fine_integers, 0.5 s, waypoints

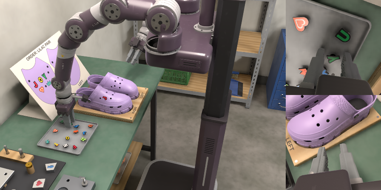R 330 -182 141, 28 65 -70, 94 -33 7, 24. L 476 234 22, -1 0 -100, 15 -99 -1, 32. Base. Camera -174 1099 903, 26 -77 -58, -95 -31 -1
32968,-18224,14076,-20894,-15226,-9252,2400,47637,23387,2161,-31280,-2310,192,3215,0,0,0

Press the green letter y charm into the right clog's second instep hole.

32944,-18227,14064,-20899,-15226,-9236,2400,47651,23376,1758,-31319,-2310,147,3215,12,-16,-4
